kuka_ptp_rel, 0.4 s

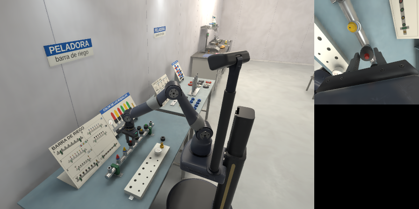R joints -25 40 77 0 62 -57, 515 212 113, 1 1 -100, 99 -14 1, 44. Torso joints 505. Base. Camera -69 985 925, 38 -80 -47, -90 -43 -1

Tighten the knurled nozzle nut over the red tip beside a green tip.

PTP_REL {A1 0.12, A2 0.15, A3 -0.43, A4 0.20, A5 0.62, A6 -33.72}
GRIP(28.1)
